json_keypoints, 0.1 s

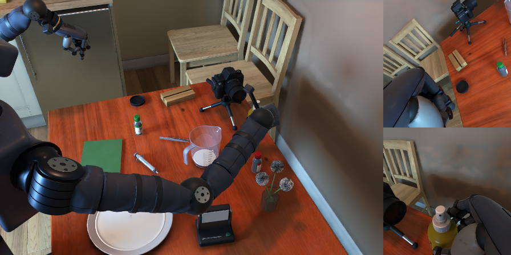R 769 -298 926, 22 63 -75, 95 -32 2, 44, tips 16 18 124, 21 78 125, 3 77 126, -12 71 122, -27 88 110. L 491 292 1058, 0 0 -100, -91 42 0, 0, tips 22 -44 81, 17 -47 124, 7 -43 75, -10 -40 66, -23 -39 60. Base. Camera -116 -786 1782, 55 49 -68, 66 -75 -1
{"right": {"points": [742.0, -373.1, 1015.6, 738.3, -287.9, 925.3, 799.1, -308.2, 926.4], "thumb": [15.6, 18.4, 124.3], "index": [20.9, 77.9, 125.4], "middle": [3.4, 77.0, 125.7], "ring": [-12.2, 70.8, 121.5], "little": [-27.0, 87.7, 109.6]}, "left": {"points": [490.6, 291.3, 1178.4, 481.5, 295.8, 1058.4, 499.6, 287.4, 1058.4], "thumb": [21.6, -44.1, 80.7], "index": [17.3, -46.9, 124.2], "middle": [6.5, -43.5, 74.5], "ring": [-10.3, -40.0, 66.5], "little": [-22.6, -39.1, 59.9]}, "base": [0.0, 0.0, 0.000]}

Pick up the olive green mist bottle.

{"right": {"points": [732.5, -366.1, 1057.2, 730.8, -276.0, 974.1, 779.2, -286.4, 976.6], "thumb": [18.3, 51.8, 114.0], "index": [20.1, 57.3, 121.1], "middle": [4.2, 64.1, 122.4], "ring": [-12.2, 71.2, 121.6], "little": [-27.0, 88.6, 109.7]}, "left": {"points": [490.1, 291.4, 1178.5, 481.0, 295.9, 1058.5, 499.2, 287.5, 1058.5], "thumb": [22.2, -44.6, 80.8], "index": [16.9, -47.7, 124.4], "middle": [5.7, -43.8, 75.2], "ring": [-9.7, -40.3, 67.2]}, "base": [0.0, 0.0, 0.001]}
